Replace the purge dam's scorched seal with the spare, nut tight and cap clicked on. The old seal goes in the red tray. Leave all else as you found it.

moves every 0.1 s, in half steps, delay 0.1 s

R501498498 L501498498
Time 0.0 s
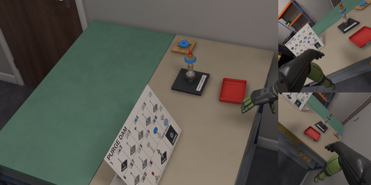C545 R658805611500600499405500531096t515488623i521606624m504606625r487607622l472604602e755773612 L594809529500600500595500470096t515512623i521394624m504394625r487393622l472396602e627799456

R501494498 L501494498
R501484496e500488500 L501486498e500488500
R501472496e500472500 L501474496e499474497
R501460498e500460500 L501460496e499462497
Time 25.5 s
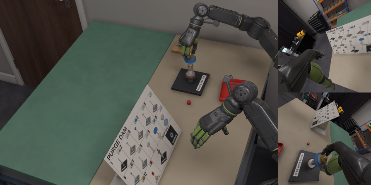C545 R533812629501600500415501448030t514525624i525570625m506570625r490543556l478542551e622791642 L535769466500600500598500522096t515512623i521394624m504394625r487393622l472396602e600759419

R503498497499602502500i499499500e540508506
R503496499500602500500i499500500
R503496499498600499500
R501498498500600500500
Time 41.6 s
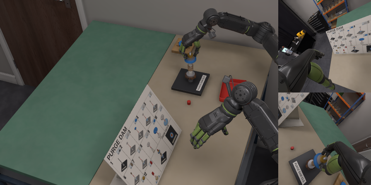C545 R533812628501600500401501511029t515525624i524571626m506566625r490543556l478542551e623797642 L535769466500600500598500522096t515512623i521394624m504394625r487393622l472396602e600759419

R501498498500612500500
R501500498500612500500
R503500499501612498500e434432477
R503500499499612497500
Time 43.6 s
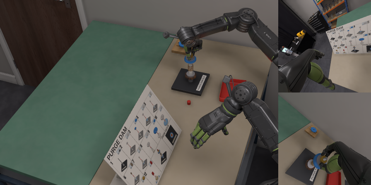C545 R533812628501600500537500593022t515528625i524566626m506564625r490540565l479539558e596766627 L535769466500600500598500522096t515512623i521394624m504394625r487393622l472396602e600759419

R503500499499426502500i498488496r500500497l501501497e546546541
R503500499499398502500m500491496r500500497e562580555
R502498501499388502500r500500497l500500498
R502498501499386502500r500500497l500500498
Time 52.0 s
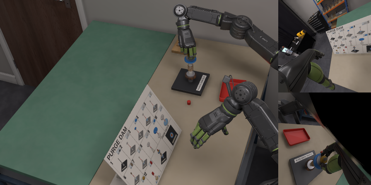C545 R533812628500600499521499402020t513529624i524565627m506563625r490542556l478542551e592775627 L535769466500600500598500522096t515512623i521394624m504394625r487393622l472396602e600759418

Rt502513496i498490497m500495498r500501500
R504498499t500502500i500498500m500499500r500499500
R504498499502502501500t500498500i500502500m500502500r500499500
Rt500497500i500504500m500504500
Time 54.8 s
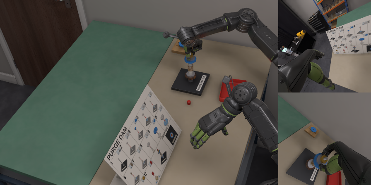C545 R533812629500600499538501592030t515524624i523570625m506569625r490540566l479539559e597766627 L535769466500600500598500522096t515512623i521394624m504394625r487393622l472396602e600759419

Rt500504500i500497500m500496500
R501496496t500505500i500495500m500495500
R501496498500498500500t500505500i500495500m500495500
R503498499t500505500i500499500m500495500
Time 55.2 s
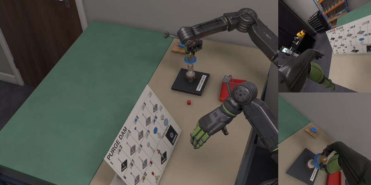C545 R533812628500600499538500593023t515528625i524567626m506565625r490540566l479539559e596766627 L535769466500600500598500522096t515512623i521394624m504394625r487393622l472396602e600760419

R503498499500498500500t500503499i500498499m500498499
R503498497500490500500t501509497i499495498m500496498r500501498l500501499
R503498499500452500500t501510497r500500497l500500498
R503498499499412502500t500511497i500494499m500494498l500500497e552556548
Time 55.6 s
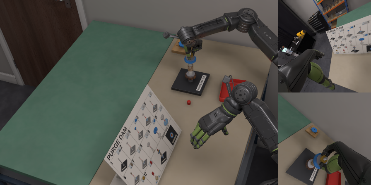C545 R533812628501600499523500597020t516530624i523565625m506564625r490540565l479539558e599768629 L535769466500600500598500522096t515512623i521394624m504394625r487393622l472396602e600760419

R504496499499394502500t500511497i500494499r500500497l501500497
R504496501499392502500t500512497i499493499m500493498r500500497
R503496499501390503500t500514496r500500497l500501498
R503496499501390503500t500515495i499493498m499493497r500500497l500501498
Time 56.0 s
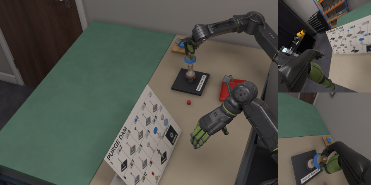C545 R533812628501600499446501584019t516530624i523564625m506564625r491540561l479540555e613785640 L535769466500600500598500522096t515512623i521394624m504394625r487393622l472396602e600759419

R503496499499388502500t501517495m499492497
R503496499499388502500t501518495i499492498r499501498l500501498
R503496499501388503500m500492497
R503496499501388503500t501519493i499491497m500491496r500501498
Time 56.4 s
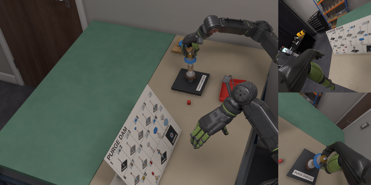C545 R533812628501600500404501527019t516530624i524564625m506563625r490541559l479541553e622798642 L535769466500600500598500522096t515512623i521394624m504394625r487393622l472396602e600760419

R503496499499388502500t501520493i499490497l500501499
R503496499499388502500
R503496497501388503500r500501499l500500499
R503496497501390503500
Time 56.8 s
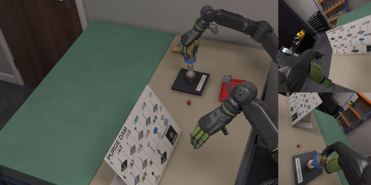C545 R533812628501600500415501447018t516530624i524564625m506563625r490541557l478542552e618792641 L535769466500600500598500522096t515512623i521394624m504394625r487393622l472396602e600760419

R503496497499388502500
R503496497499388502500i498490497m500490496r499501499
R503498497499388502500
R503498497499396502500
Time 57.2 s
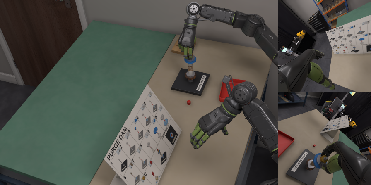C545 R533812629500600501482501402018t516530624i524564625m506563625r490542556l478541551e601778633 L535769466500600500598500522096t515512623i521394624m504394625r487393622l472396602e600760418

R503496497499434502500
hold
hold
hold
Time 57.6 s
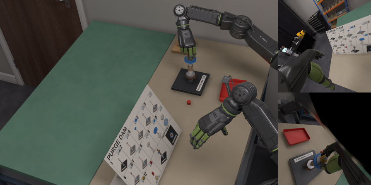C545 R532812628500600500521500402018t516530624i524564625m506563625r490543556l478541551e592775627 L535769466500600500598500522096t515512623i521394624m504394625r487393622l472396602e600759418

R505498497t499516496i499493498m500494498
Rt500505499i500498499m500498499
Rt500499500i500501500m500501500
R505498497500508500500t501497500i500504500m500503500
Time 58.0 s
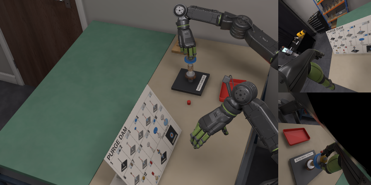C545 R533812628500600500521500402020t516529624i524564625m506563625r490543556l478541551e592775627 L535769466500600500598500522096t515512623i521394624m504394625r487393622l472396602e600759418

R504498499501548498500t500496500i500505500m500504500
R504498501501588498500i500503500
R506496500500608500500m500503500r500500501l500500501
R505496497499612502500i500501500r500500503
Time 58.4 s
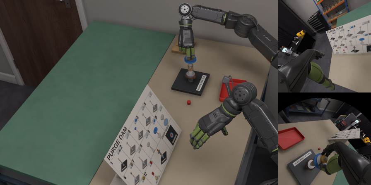C545 R533812629501600501468501405028t516525624i524568625m506568625r490543556l478541551e607782637 L535769466500600500598500522096t515512623i521394624m504394625r487393622l472396602e600759419

R503496497499612502500r500500504l500499502
R501496496500612500500r500499503l501498504
R501496498500612500500r501497504l501499503e544556507
R501496498500612500500t499500500r500498504
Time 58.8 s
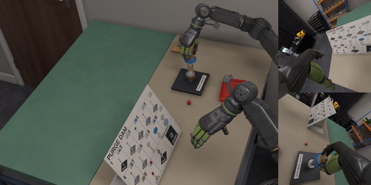C545 R533812628501600501408502460030t516524624i524569625m506569625r490541561l478540555e621796642 L535769466500600500598500522096t515512623i521394624m504394625r487393622l472396602e600760419

R503496499500610500500r500499505l500500502
R503496499500612500500m501501500r500500502
R501496498500612500500r500500502l500500502
R501496496500610500500
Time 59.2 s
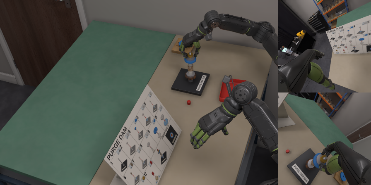C545 R533812628501600500405501531030t515524624i524569625m506569625r490540565l478540557e621795642 L535769466500600500598500522096t515512623i521394624m504394625r487393622l472396602e600760419

R501498496501610498500l501500502e443444487
R501500498501612498500e436430478
R503500499501612498500
R503498499501612498500l500499501e426428460
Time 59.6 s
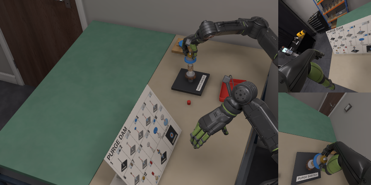C545 R533812628499600499468500595030t515524624i524569625m507570625r490540566l479540559e609782638 L535769466500600500598500522096t515512623i521394624m504394625r487393622l472396602e600759418

R502500494499602496500e435420453
R503496497499594496500e444412445
R504496499501572498500e460432454
R504496501502536501500m499500501
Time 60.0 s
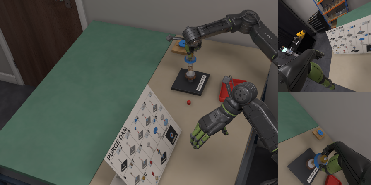C545 R533812628501600499530500595030t515524624i524570625m507569625r490540566l478539560e597766627 L535769466500600500598500522096t515512623i521394624m504394625r487393622l472396602e600760419

R503496499
hold
hold
hold
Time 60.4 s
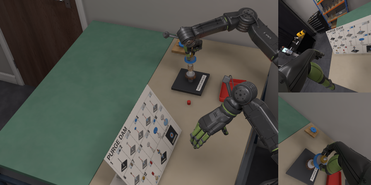C545 R533812628500600500538500592030t515524624i524569625m506569626r490540566l478539560e596765627 L535769466500600500598500522096t515512623i521394624m504394625r487393622l472396602e600759419

Rt500505500i499496500m501494499
R503496499500498500500
Rt500505500i500496500m500494500
R503496499500498500500t500505500i500496500m499500500
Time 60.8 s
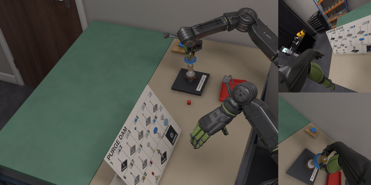C545 R533812628500600500537500593022t515528625i524566625m507565626r490540566l478539560e597765627 L535769466500600500598500522096t515512623i521394624m504394625r487393622l472396602e600759419

Rt500500499i500496500m500501500
R503498497500490500500t500504499i500499500m500497499
R503498499499452502500t501512497i499496499m500493498r500501498l500501498
R503498499499412502500t502517496i499493498m500491497r500500497l501500497e555562551
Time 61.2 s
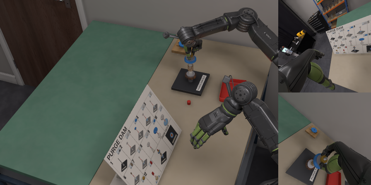C545 R533812628501600500523500597020t515530624i524565626m506564625r490540565l478539559e599767629 L535769466500600500598500522096t515512623i521394624m504394625r487393622l472396602e600759419

R504496499499394502500t501515496r500500497l501501497
R504496501499392502500t501516495i499492497m500490496r500500497l501501497
R502496501501390503500t500519494i498491497r500500497
R502494501501390503500t501521493i498491497m499490496r500500497l500500498
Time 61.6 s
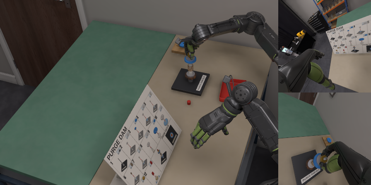C545 R533812628501600499454501589019t516530624i524564625m506563625r490540562l479540556e613785640 L535769466500600500598500522096t515512623i521394624m504394625r487393622l472396602e600759419

R503494499501390503500r500500497l500500498
R503496499499388502500l500500498
R503494499499388502500t500521492r500501497l500501498
R503494499499388502500
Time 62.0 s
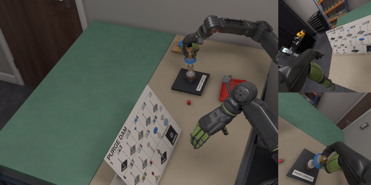C545 R533812628501600500401501516018t516531624i523564625m505563625r490540558l479540553e622798642 L535769466500600500598500522096t515512623i521394624m504394625r487393622l472396602e600760419

R503494499499388502500
R503494499499390502500t499520493i499490497r500501499l500501499
R501494498499388502500
R501494498497388501500
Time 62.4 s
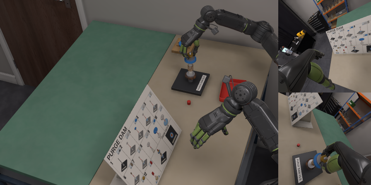C545 R533812629501600501415501447018t516531624i524565625m505563625r490541557l478542552e619793641 L535769466500600500598500522096t515512623i521394624m504394625r487393622l472396602e600760419

R501494496497388501500r499501499
R503494497499390502500
R503494497499388502500
R502494494498396499500
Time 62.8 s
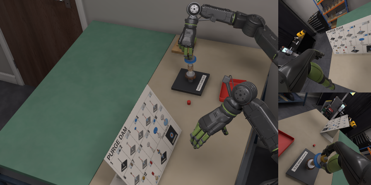C545 R533812629499600501481501402018t515532624i524565625m505564626r490542556l478542551e601778633 L535769466500600500598500522096t515512623i521394624m504394625r487393622l472396602e600760419

R502494494498434499500t500518494m500488495r500501500
R504496495498474499500
hold
R504494495
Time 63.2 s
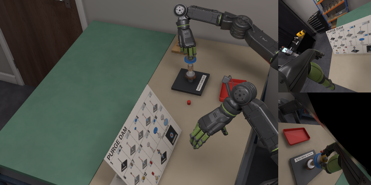C545 R533812629499600500522500402018t514531624i524564625m506564625r490543556l478542551e592776627 L535769466500600500598500522096t515512623i521394624m504394625r487393622l472396602e600759419

R504494495t501514496i499493498m500492497
Rt500505499i500498499m500497499
R504496495502502501500t500499500i500501500m500501500
Rt500498500i500503500m500503500
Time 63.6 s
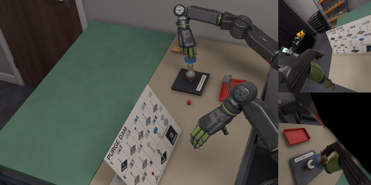C545 R533812628500600500522500402020t514529624i524564625m506564626r490543556l478542551e593775627 L535769466500600500598500522096t515512623i521394624m504394625r487393622l472396602e600760418

R505496497500510500500t500497499i500505500m500505500
R503496499501548498500i500504500
R502498501501588498500i500501500e582530553
R506498500500606500500
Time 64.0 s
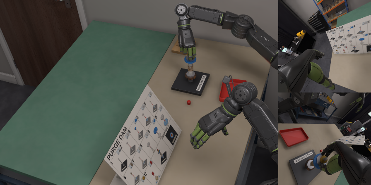C545 R532812628500600501497501400028t514526624i524569625m506569626r490543556l478542551e602778634 L535769466500600500598500522096t515512623i521394624m504394625r487393622l472396602e600759418

R507498498497610501500t500499501r500500503l500500502
R503496497499612502500i500501501r500500504l501498505
R501496496500612500500t501499501m501500500r500496505l500499503
R501496496500612500500i500501500r500498505l501498504e544556507
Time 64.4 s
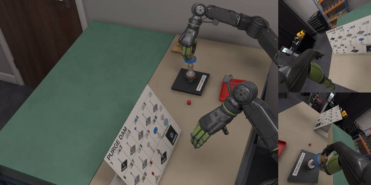C545 R533812628501600501419501442029t514525624i524569626m506569626r490542560l478540555e619793642 L535769466500600500598500522096t515512623i521394624m504394625r487393622l472396602e600759419

R503496499500612500500r500500503l501499504
R503496499500612500500r500501503l501499503
R503498499500612500500r500500502l500500502
R501496498500610500500
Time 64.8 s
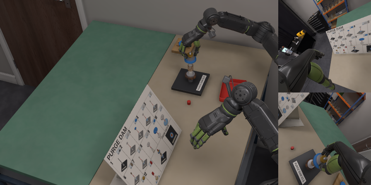C545 R533812628501600500401501511030t515525625i524569625m507569626r490541564l479539559e623797642 L535769466500600500598500522096t515512623i521394624m504394625r487393622l472396602e600760419

R501496498500612500500r500499501l500500501
R501498498501612498500
R501498496501612498500r500500501e434434477
R503498499501612498500
